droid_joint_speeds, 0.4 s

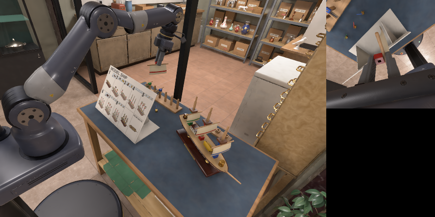R joints 4 55 30 6 108 -157, 629 -20 1150, -21 12 -97, -45 -89 -1, 23. Torso joints 576. Base. Camera 37 -600 1506, 59 52 -62, 70 -71 8

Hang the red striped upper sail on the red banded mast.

[0.01, -0.02, 0.05, 0.02, 0.00, -0.18, 0.99, 0.000, 0.000, 0.000, 0.000]
